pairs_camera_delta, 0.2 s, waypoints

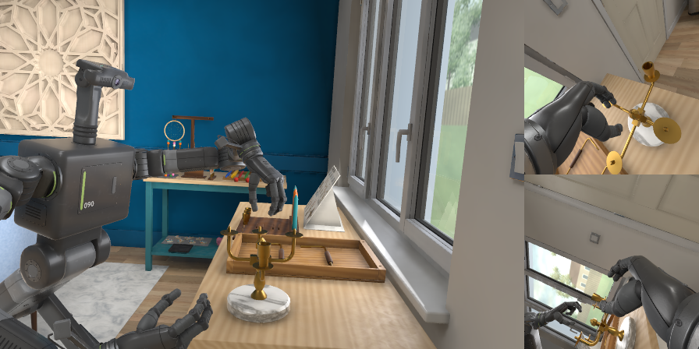R -134 229 701, 46 -50 73, 86 6 -50, 50, tips 15 14 125, 24 79 125, 6 79 125, -10 40 66, -21 39 59. L 5 90 1014, -6 99 12, -82 -11 56, 41, tips 15 -18 124, 24 -75 125, 7 -75 125, -10 -40 66, -21 -39 60. Base. Camera 499, 5 -99 -14

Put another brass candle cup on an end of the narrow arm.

R: position x=+0 y=+0 z=+0 rotation rx=-0.1 ry=+0.0 rz=+0.0 grip=-1 thumb thumb_x=+0 thumb_y=+0 thumb_z=+0 index index_x=+0 index_y=+0 index_z=+0 middle middle_x=+0 middle_y=+0 middle_z=+0 ring ring_x=+0 ring_y=+1 ring_z=+0 little little_x=+0 little_y=+0 little_z=+0 | L: position x=-1 y=-3 z=+62 rotation rx=+0.9 ry=-6.4 rz=-0.8 grip=-1 thumb thumb_x=+0 thumb_y=-1 thumb_z=+0 index index_x=+0 index_y=+1 index_z=+0 ring ring_x=+0 ring_y=+0 ring_z=+0 little little_x=+0 little_y=+0 little_z=+0 | base forward=+0 left=+0 turn_left=+0.0
